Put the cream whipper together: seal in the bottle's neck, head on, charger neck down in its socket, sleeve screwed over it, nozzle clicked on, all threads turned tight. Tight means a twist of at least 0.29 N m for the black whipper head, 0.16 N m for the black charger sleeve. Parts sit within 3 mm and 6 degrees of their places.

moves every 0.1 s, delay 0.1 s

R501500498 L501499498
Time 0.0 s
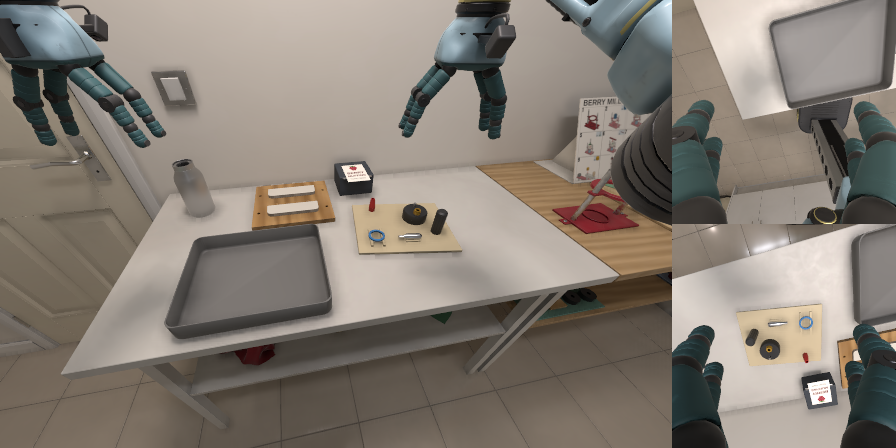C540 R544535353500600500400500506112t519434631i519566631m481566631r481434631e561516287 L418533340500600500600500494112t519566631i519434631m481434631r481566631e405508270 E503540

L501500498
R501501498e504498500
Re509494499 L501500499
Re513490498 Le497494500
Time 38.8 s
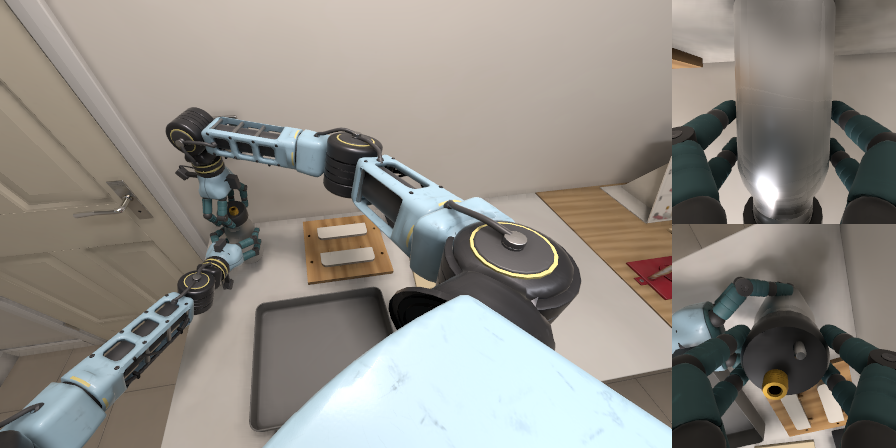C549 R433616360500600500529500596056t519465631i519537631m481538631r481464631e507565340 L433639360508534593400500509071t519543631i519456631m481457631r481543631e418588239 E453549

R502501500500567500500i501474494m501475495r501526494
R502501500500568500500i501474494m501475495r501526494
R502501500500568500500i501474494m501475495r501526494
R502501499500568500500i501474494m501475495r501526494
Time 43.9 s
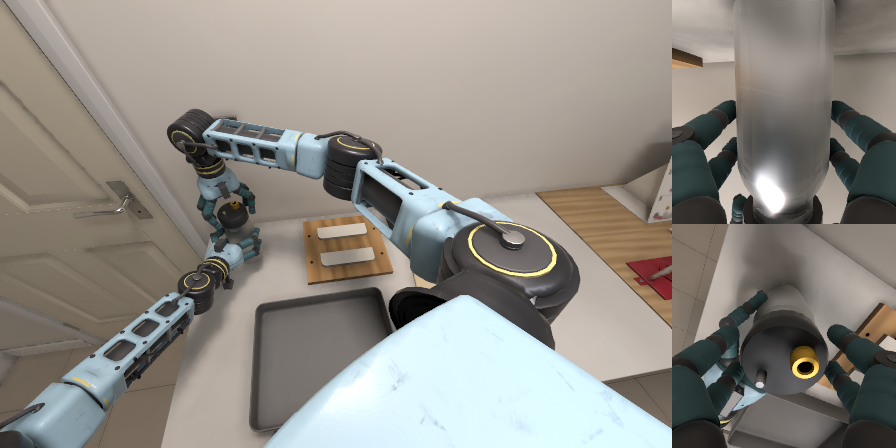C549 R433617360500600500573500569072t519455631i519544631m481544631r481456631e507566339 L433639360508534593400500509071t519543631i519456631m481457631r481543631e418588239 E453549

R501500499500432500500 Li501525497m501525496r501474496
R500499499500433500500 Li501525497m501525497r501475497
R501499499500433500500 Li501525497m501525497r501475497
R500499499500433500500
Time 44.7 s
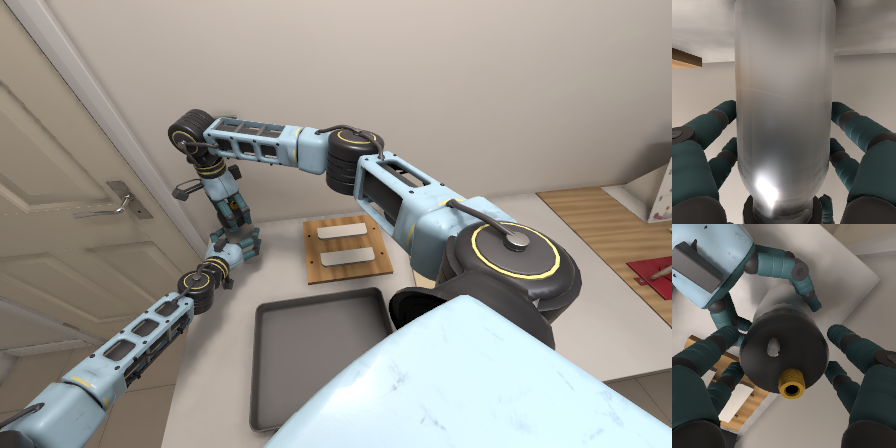C549 R433617360500600500426500567072t519455631i519544631m481544631r481456631e508564340 L433639360508535593400500509071t518543631i519456631m481457631r481543631e418588239 E453549

hold
hold
R500499498500499500500
hold
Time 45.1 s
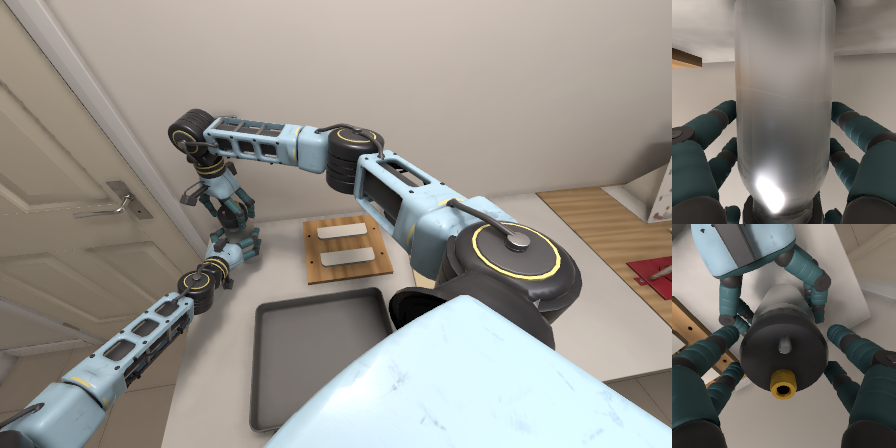C549 R433617361500600500409500543072t519455631i519544631m481544631r481456631e508563340 L433639360508535593400500509071t518543631i519456631m481457631r481543631e418588239 E453549

Rt500506500i500495500m500495500r500505500
R501500498
R501500499500501500500t500506500i500495500r500505500
R501500499500502500500t500505500i500495500m500495500r500505500
R500500499t500505500i500495500m500495500r500505500
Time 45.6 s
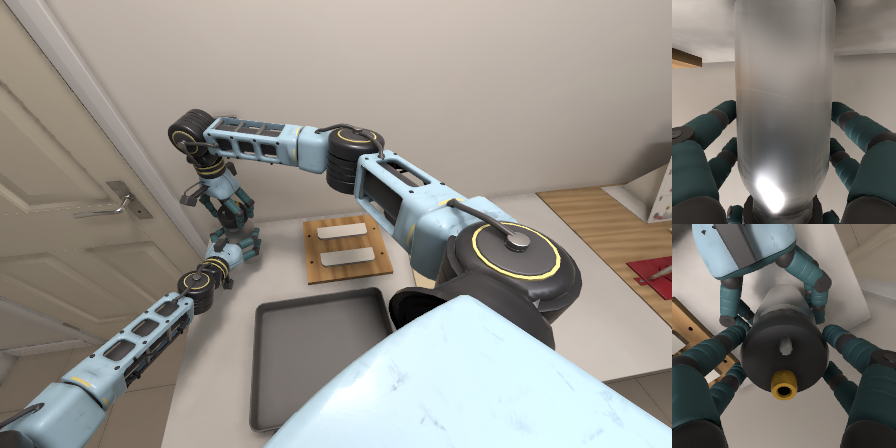C549 R433617360500600500410500543062t519461631i519539631m481540631r481460631e508563340 L433639360508535593400500509071t518543631i519456631m481457631r481543631e418588239 E453549

Rt500500501i500500501m500495500r500505500
R500500498500501500500t500502500i500497500m500498500r500503500
R500501498500502500500t500507499i500490499m500492499r500509499
R500501498500506500500t500512499i500483498m500485498r500515498
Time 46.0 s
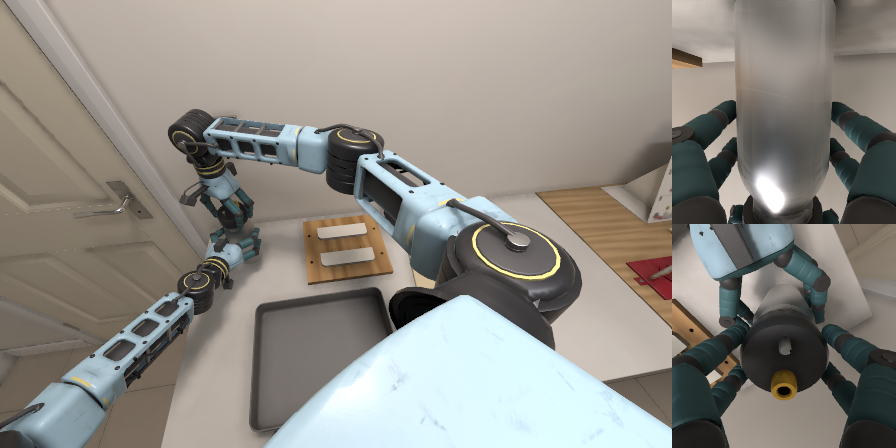C549 R433617360500600500410500545060t519462631i519539631m481538631r481462631e508563340 L433639360508535593400500509071t518543631i519456631m481457631r481543631e418588239 E453549

R500501499500524500500t500512498i500482497m500482497r500518497
R500501498500545500500
R500501498500561500500
R500501499500566500500e497506498
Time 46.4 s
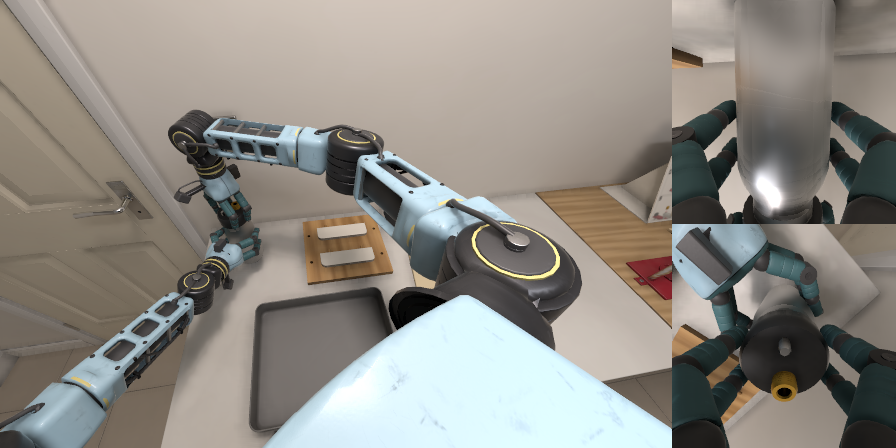C549 R433617360500600500431500572057t519464631i519537631m481537631r481464631e507564340 L433639360508535593400500509071t518543631i519456631m481457631r481543631e418588239 E453549

R500501499500568500500
R500501499500568500500
R500501499500568500500
R500501499500568500500
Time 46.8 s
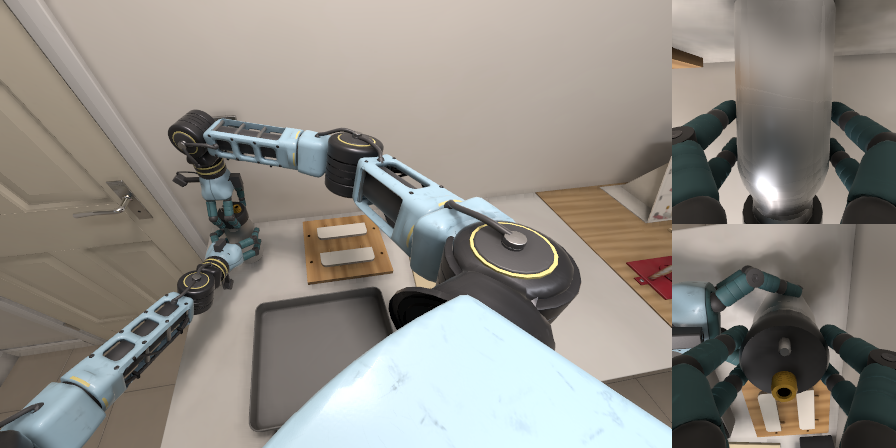C549 R433617360500600500505500600057t519464631i519537631m481537631r481463631e507565340 L433639360508535593400500509071t518543631i519456631m481457631r481543631e417588239 E453549

R500501499500568500500
R500501500500568500500
R501501499500568500500
R501501499500568500500
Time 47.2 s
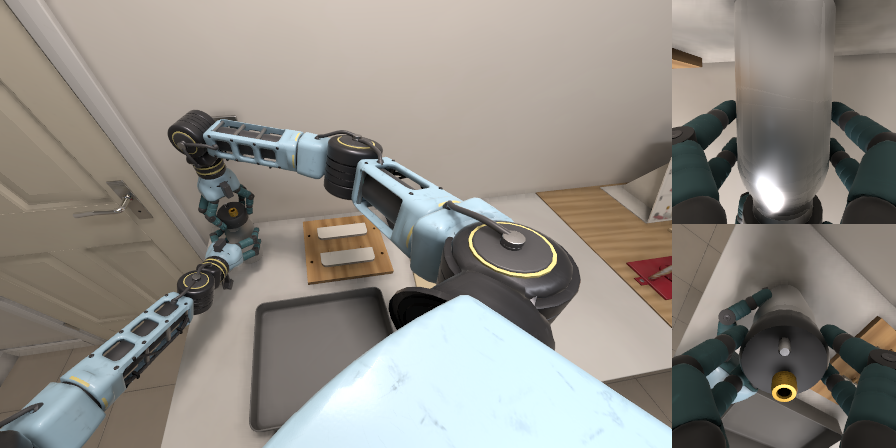C549 R433617360500600500577500564057t519464631i519537631m481537631r481464631e507566340 L433639360508535593400500509071t518543631i519456631m481457631r481543631e418588239 E453549

R501501499500567500500
R501501499500567500500
R501500499500568500500e497507497
R501500499500568500500
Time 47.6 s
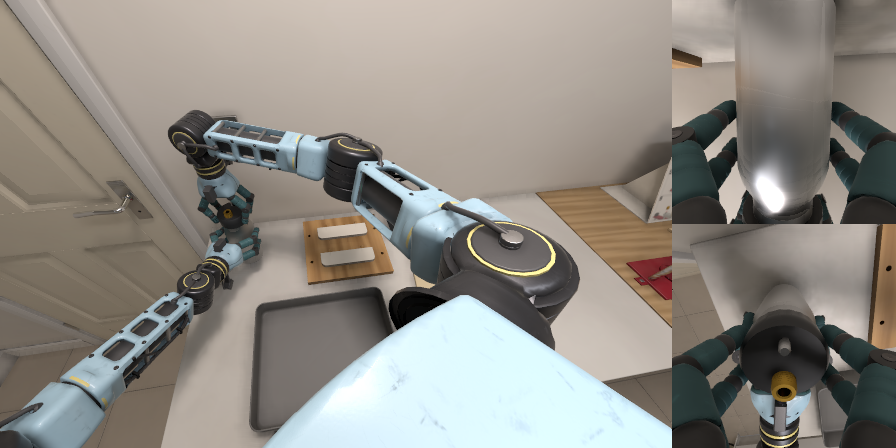C549 R433618360500600500599500487057t519464631i519537631m481537631r481463631e507567339 L433639360508535593400500509071t518543631i519456631m481457631r481543631e418588239 E453549

R501501499500568500500
R501501499500567500500
R501501498500567500500
R501501498500568500500
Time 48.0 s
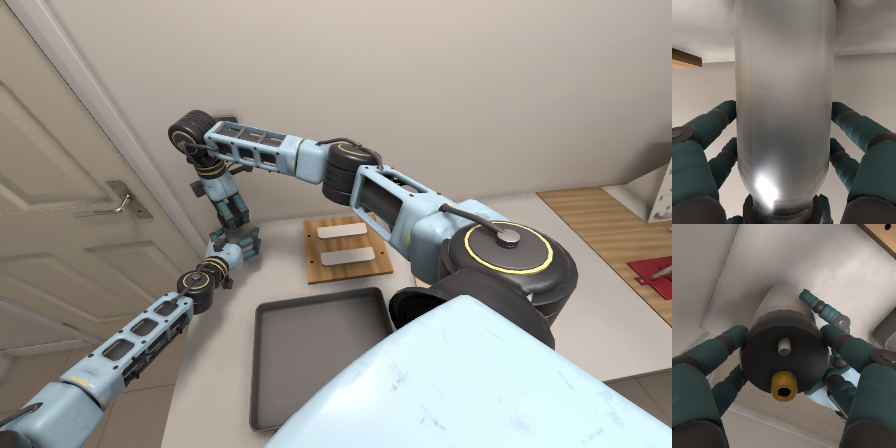C549 R433618360500600500557500418057t519464631i519537631m481537631r481463631e507569339 L433638360508535593400500509071t518543631i519456631m481457631r481543631e417588239 E453549

R501501498500568500500
R501501499500568500500
R501501499500567500500
R500501498500567500500
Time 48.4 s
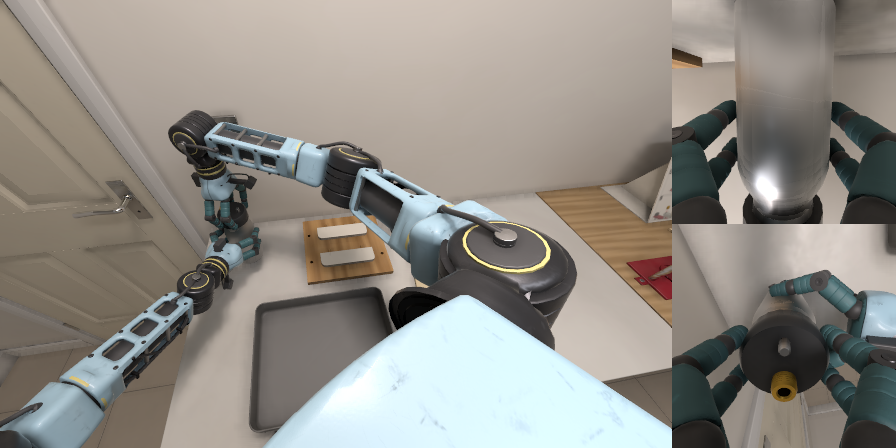C549 R433618360500600500478500402057t519464631i519537631m481537631r481463631e506571338 L433638360508535593400500509071t518543631i519456631m481457631r481543631e417588239 E453549

R500500498500568500500
R500500498500568500500e494507495
R500501498500568500500
R500501498500564500500
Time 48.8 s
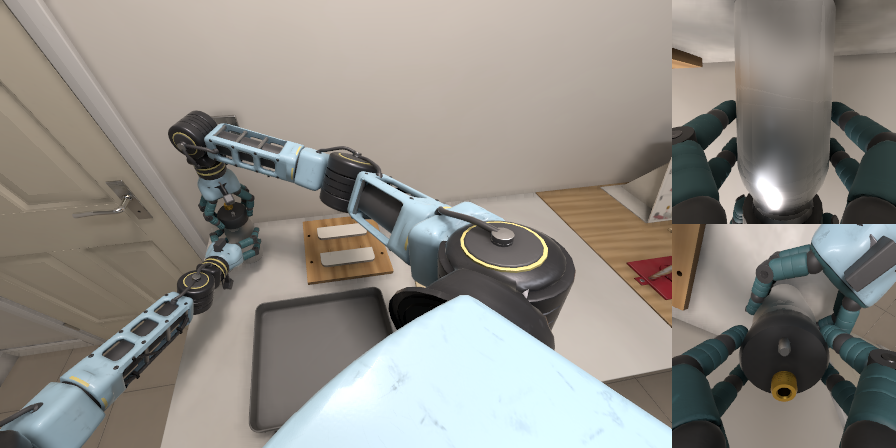C549 R433618360500600500413500450057t519464630i519537631m481537631r481463631e506573337 L433639360508535593400500509071t518543631i519456631m481457631r481543631e417588239 E453549

R500500498500545500500
hold
hold
hold
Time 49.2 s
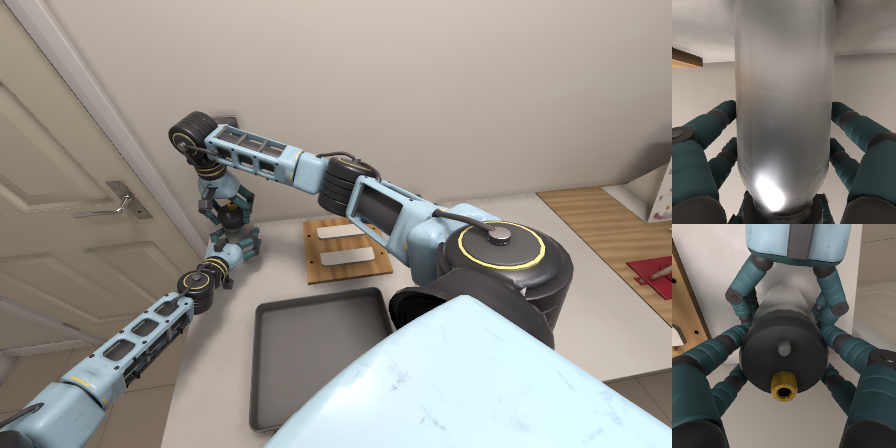C549 R433618360500600500400500497057t519464630i519537631m481537631r481463631e505575336 L433639360508535593400500509071t518543631i519456631m481457631r481543631e417588239 E453549

hold
Rt500506499i500491499m500492499r500509499
R500500498500499500500t500499500i500499500m500501500r500501500
R500500499500498500500t500498500i500502500m500502500r500498500
R500499499500493500500t500496500i500504500m500504500r500496500
R500499499500474500500t500493500i500507500m500507500r500493500
